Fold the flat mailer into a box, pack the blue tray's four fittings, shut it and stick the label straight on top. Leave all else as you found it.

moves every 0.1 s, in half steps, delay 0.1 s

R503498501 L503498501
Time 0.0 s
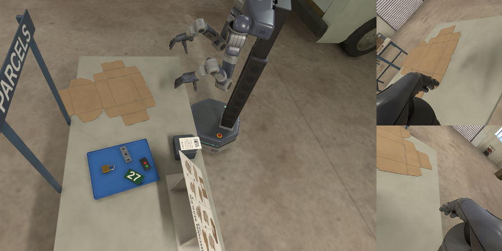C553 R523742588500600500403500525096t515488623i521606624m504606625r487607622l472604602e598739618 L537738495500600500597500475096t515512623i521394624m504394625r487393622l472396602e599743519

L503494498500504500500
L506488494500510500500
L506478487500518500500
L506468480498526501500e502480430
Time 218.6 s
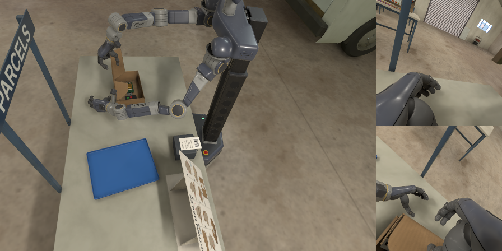C553 R432710492525597507407526473044t515517624i524576625m506576625r490540566l479539559e490671558 L413760477481547586598500522080t515501624i521406625m504406625r487405622l473405607e525722438

hold
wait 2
L502496503
R505498504
L502496503
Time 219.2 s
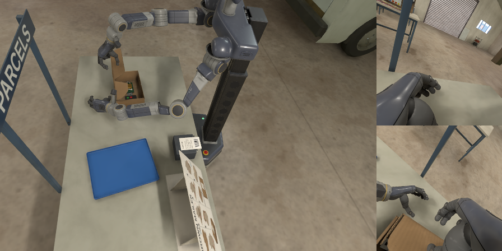C553 R432710492525597507407526473044t515517624i524576625m506576625r490540566l479539559e490671558 L413760477481547586598500522080t515501624i521406625m504406625r487405622l473405607e525722438

hold
hold
R512508504 L509500511
R520516506 L515502519
R523518509 L520504523e512504497
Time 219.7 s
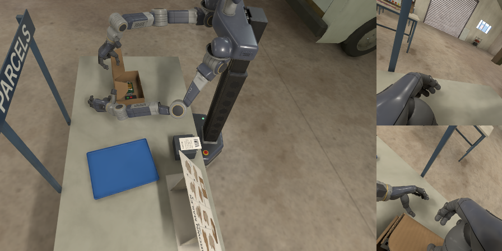C553 R433710492525597507407526473044t515517624i524576625m506576625r490540566l479539559e489671559 L413760477481547586598500522080t515501624i521406625m504406625r487405622l473405607e526723438

R523516509 L521502525
R525518510 L519504526
R528522510 L516504521
R538528514499500503500t500500501 L510502512
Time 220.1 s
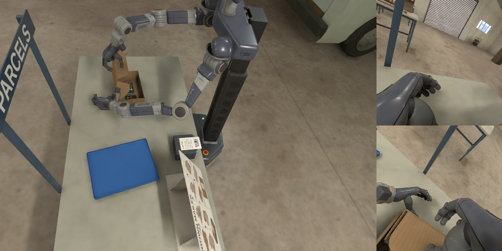C553 R437714494524597507407526473044t515517624i524576625m506576625r490540566l479539559e489676564 L417761482481547586598500522080t515501624i521406625m504406625r487405622l473405607e529725438

R546534516497500509500
R543534515494500520500 L504498507
R536530515491500530500 Lt500502500
R529524512490500533500t499501500
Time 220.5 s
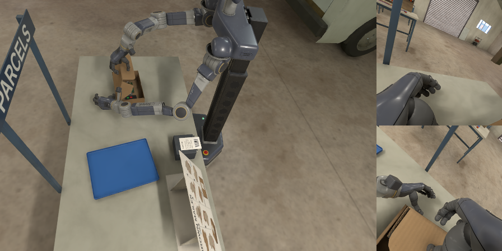C553 R445721496517598505405518473044t515517625i524576625m506576625r490540566l479539559e488684573 L418762483481547586598500522079t515499624i521406625m504406625r487405622l473405607e530725438

R524518508489500531500e507528543 Lt501503500
R519516507491498530500
R517516508492498532500 Lt502504499
R520516509490500533500t500501499
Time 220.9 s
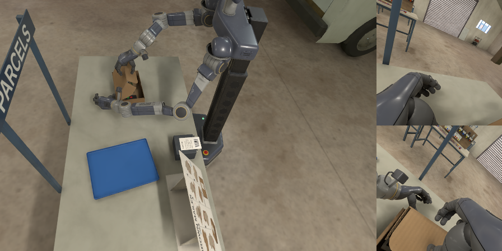C553 R449725498494600498404493472044t515517625i524576625m506576625r490540566l479539559e490691583 L418761484481547586598500522079t514499625i521406625m504406625r487405622l473405607e530725438

R523518509490500533500
R524520511490500533500 Lt502505499
R525524510490500533500e517532522
R529532512490500533500
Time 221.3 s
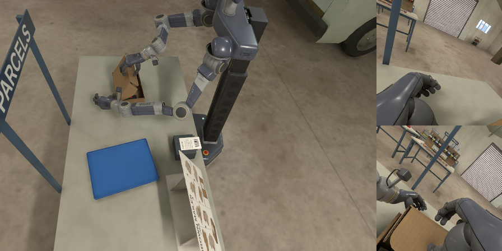C553 R453728499470595491409469473043t515518624i524576625m506576625r490540566l479539559e493698589 L418762484481547586598500522078t514499624i521406625m504406625r487405622l473405607e530725438

R532538513490500535500 Lt502506500
R532542513491502537500
R531544511491500537500t499499501e526542511
R528544510489500538500e524536508 Lt503505499
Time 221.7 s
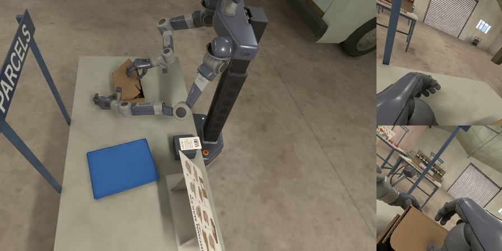C553 R459735501448584485420445477043t515518624i524576625m506576625r490540566l479539559e498707593 L418761484481547586598500522080t514501625i521406625m504406625r487405622l473405607e530725438

R523540509490500535500
R513524506493500522500
R505510504498500508500t501500500
hold
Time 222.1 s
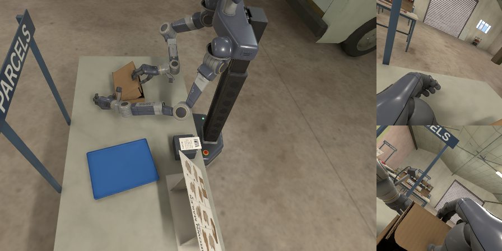C553 R463741502431569479434427481044t514517625i524576625m506576626r490540566l479539559e503714594 L418762484481547586598500522080t515501625i521406625m504406625r487405622l473405607e530725438

hold
R505516504498500511500
R512530507496500519500
R514536507496498519500
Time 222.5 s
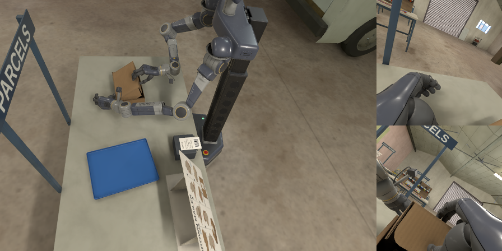C553 R464743502428566479436425481044t515517624i524576625m506576626r490540566l479539559e503715594 L418762484481547586598500522081t515501625i521406625m504406625r487405622l473405607e530725438

R513532506496498512500 Lt502504499
R514526507501500494500
R517518508508502476500e501498509
R513510506512500466500e495490510
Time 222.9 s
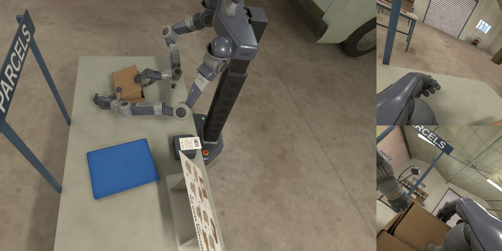C553 R467749503425562477441421482045t515517624i524577625m506577626r490540566l479539559e506718594 L418762484481547586598500522081t515501624i521406625m504406625r487405622l473405607e530725438

R509506503512500464500i500498500e495490510 Lt502502499
R508508505511500462500m500498499e495492508
R508512505511500462500e493492504
R507514503512500464500e493492500 Lt500501500
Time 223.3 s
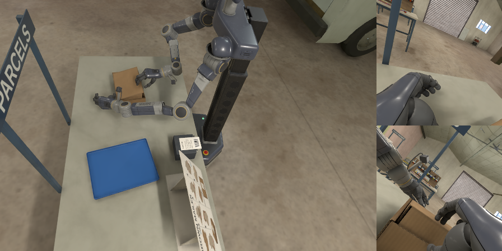C553 R470752504444581483422442477045t515517624i524577625m506577626r490540566l479539559e505716596 L418762484481547586598500521082t516502624i521406625m504406625r487405622l473405607e530725438

R507514503512500464500e491490497
R504514502510500465500m500497500e490488495
R501512502510500467500e488488493 Lt499499501
R501512502506500477500 Lt499498501
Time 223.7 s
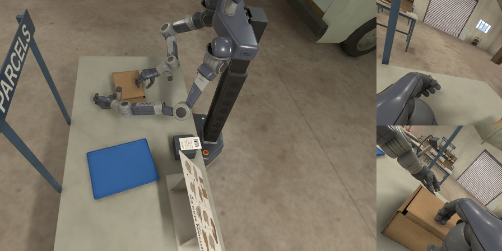C553 R471756505468594491410467473044t515517624i524576625m507577625r490540566l479539559e503714595 L418761484481547586598500521082t516503624i521406625m504406625r487405622l473405607e530725438

R503510501503500486500i500501500
R503506501m499498500
R503502501501500497500
Rm500499500
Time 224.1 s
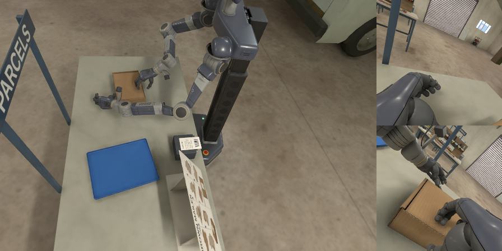C553 R472757505479598494406479472044t515517624i524576625m506576625r490540566l479539559e502713595 L418761484481547586598500522081t516501625i521406625m504406625r487405622l473405607e530725438

Rm500499500
hold
hold
R505486508 L497484495498500501500
R506466517501498497500t500504500i500496500m501496500 L491468487498500504500t499497500i500504500m500504500r500504500l500503501
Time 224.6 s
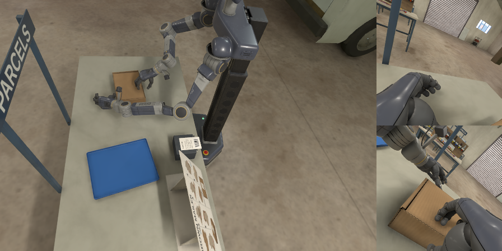C553 R472757505480598494406479472044t515517624i524577625m506576625r490540566l479539559e502713594 L418761484481547586598500522080t516501625i521406625m504406625r487405622l473405607e530725438

R498450537501496494500t500505500m501495500e492474536 L492458481495500510500t499489500i500512500m500512500r500512500l500511502
R491446560505494492500t500505500i500495500e496464560 L496454479490500518500i500512500m500512500r500512500
R482452583505490490500t500504500i500496500m500497500e507460581 L506458480489500526500t500490500i500512500m500512500r500512500l500513501
R477462596506488487500t500506499m500498500r500500499e520460597 L516466480486502530500t500491500i500512500m500512500r500512500l500513500
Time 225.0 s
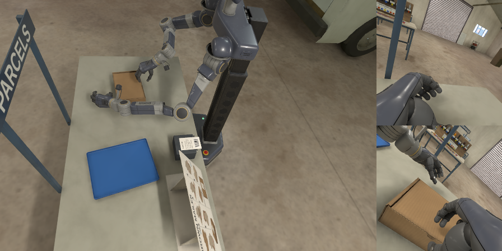C553 R471747514485599495407484468035t515522624i524572625m507571625r490540566l479539559e502709602 L416752479476549584597511521060t515492625i521417625m504417625r487416622l473415609e531724436

R475470602506488487500t500502500i500498500r500501500e533460598 L524472482485502531500t500491500i500512500m500512500r500512500l500513500
R477474603504488488500t500508498i500497499m500496499r500500499e542458594 L530472480483500533500t500491500i500512500m500512500r500512500l500510500
R478480605503488491500t500499500i500501500m499500500r500500501e553460592 L537474476483500533500t500490500i500505500m500505500r500505500
R480486606505486492500i500500501m500501500e560462585 L543478474483500533500t500490500i500504500m500504500r500504500
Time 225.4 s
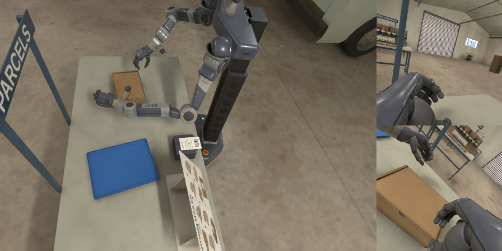C553 R466741536494600498409494459026t515527624i524569625m507568625r490540566l479539559e508700623 L421747474464552578591537518036t515482625i521431626m504431625r487431622l473430609e539729437

R483490606503486493500i500501501m500502501e565464575 L547478474482500531500t501494498i500505499m500502499
R484494608503486493500e568464568 L555480474482500531500t500497500i500502500m500502500
R485496610501486494500e571468559 L561482472482500531500t501493498i500503499
R486498607501486497500e568472546 L565484472481500529500t501485496i499506498m500503499
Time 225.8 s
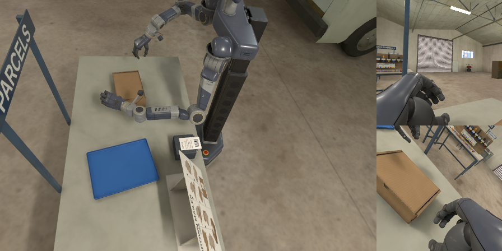C553 R462739560500600500414499449030t515524624i524570626m506570625r490540566l479539559e523692640 L431742468451552571580559512025t515474624i521435625m504433625r487433622l473431609e551736443

R488502606501486497500 L569484470481500529500t500498500i500501500m500501500
R488504606501486497500 L572484468481500529500t499504501i500497501
R487504609502486499500 L576486467480500527500m500499501
R489504607500486500500 L581486467477502527500
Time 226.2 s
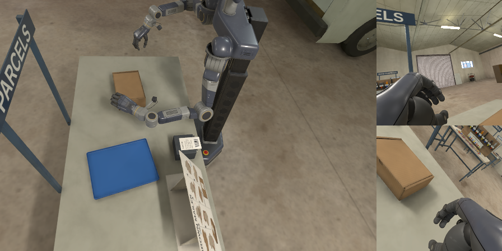C553 R459740583501600500419501441030t515524624i524569626m506570625r490540566l479539559e538687649 L445739461439549562564576502020t515470624i521435625m504434625r487433622l473431609e562741454

R489506605500486500500e534506509 L583486466477502527500
R488506606500484500500e522506505 L584486464479500526500
R486506607501484502500e512510500 L581486464479500526500
R485506605501484502500e501508497 L575486465478502524500
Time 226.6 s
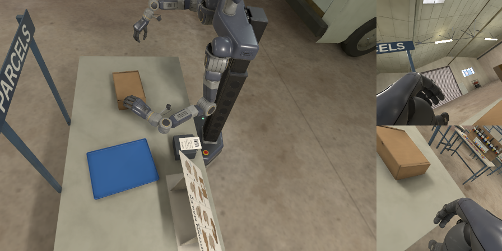C553 R456741607501600499426501433030t515524624i524569626m506570625r490540566l479539559e546689651 L463735453429546553547587489023t515472624i521434625m504434625r487433622l473431609e568744466

R487506604501484502500e491504497 L561488472481502519500
R487504597501486502500 L545492481489502512500
R489502579501488502500 L524496489494502506500
R492500553501492502500
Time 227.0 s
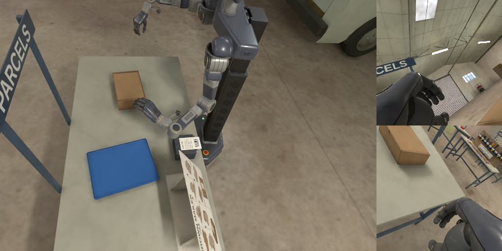C553 R453743629500600499433500425030t515524624i524569626m506570625r490540566l479539559e545690650 L474733447423542548536591478023t515472624i521434625m504434625r487433622l473431609e568744472

R497500528503496501500
hold
L503500498
R502498496500500500500
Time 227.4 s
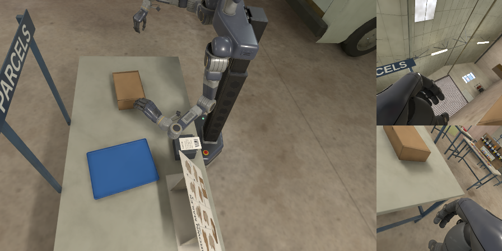C553 R452743635500600500436500423030t515524624i524569626m506570625r490540566l479539559e542691649 L474733447423542548535591477023t515472624i521434625m504434625r487433622l473431609e568744472

hold
R502498499 B499499506
B497498517
B494496530
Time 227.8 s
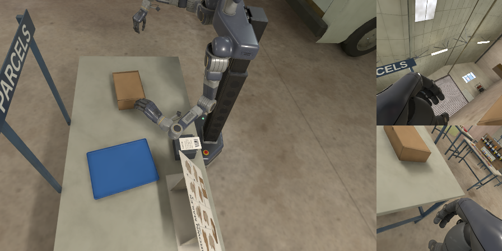C553 R451743633500600500437500422030t515524624i524569626m506570625r490540566l479539559e542691649 L475733446423542547536591478023t515472624i521434625m504434625r487433622l473431609e568744472

B491494541
B489492551
B488491560
B487490567
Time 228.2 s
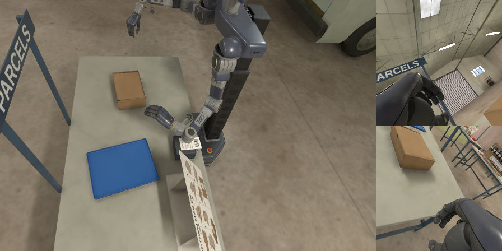C553 R442743618500600500448500415030t515524624i524569626m506570625r490540566l479539559e531691646 L491733435417542536538591483023t515472624i521434625m504434625r487433622l473431609e579744473

B486489572
B486488575
B486488576
B485488576
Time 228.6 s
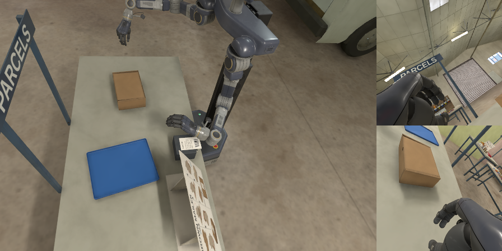C553 R431743590500600500468500405030t515524624i524569626m506570625r490540566l479539559e513691637 L520733422411542517541591492023t515472624i521434625m504434625r487433622l473431609e596744478

B486489573
B487490569
B488491562
B489492554
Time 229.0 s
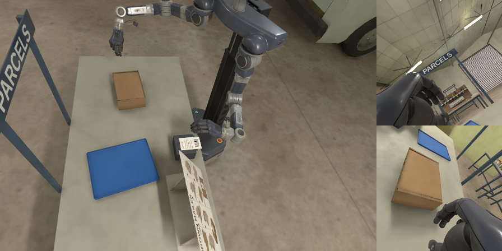C553 R427743560500600500489500401030t515524624i524569626m506570625r490540566l479539559e496690624 L550733416409542498542591501023t515472624i521434625m504434625r487433622l473431609e612744488

B491493543
B494495533
B496497521
B498499509
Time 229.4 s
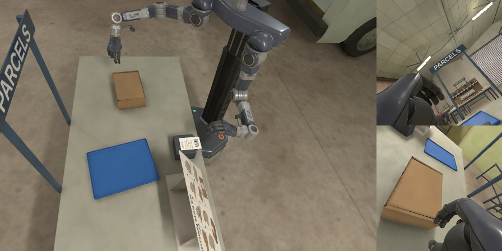C553 R428743544500600500501500400030t515524624i524569626m506570625r490540566l479539559e487690615 L567733416410542486541591506023t515472624i521434625m504434625r487433622l473431609e621744495

hold
hold
hold
hold
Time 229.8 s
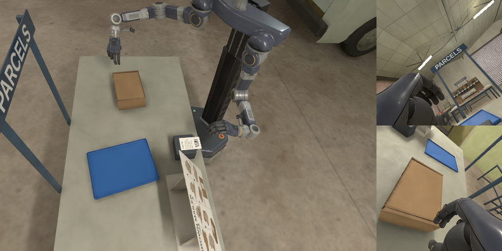C553 R428743543500600500502500400030t515524624i524569626m506570625r490540566l479539559e486690613 L568733416410542486542591506023t515472624i521434625m504434625r487433622l473431609e623744496

L506514498t500508501i500492500m500492500r500492500l500492500
L509532496t500517501i500484500m500485500r500485500l500487500
L514548496t500524500i500477500m500482500r500478500l500480500
L518556498500498500500t500527500i500474500m500479501r501481501l500479497e490500499
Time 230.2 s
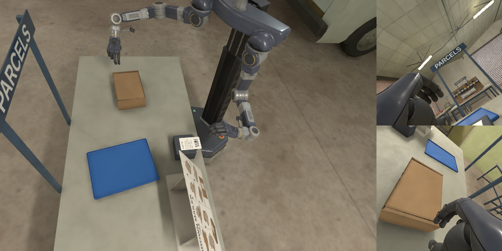C553 R428743543500600500502500400030t515524624i524569626m506570625r490540566l479539559e486691614 L569738415410542486541591506044t515482625i521423626m504424626r487423622l473421609e623744496

L516550499500496500500t501523499i500478500m500473500r500475500l500481494
L510540501500496500500t501518498i500486499l499486494
L507522500i500492499r500487499l499491495
Lt500504499
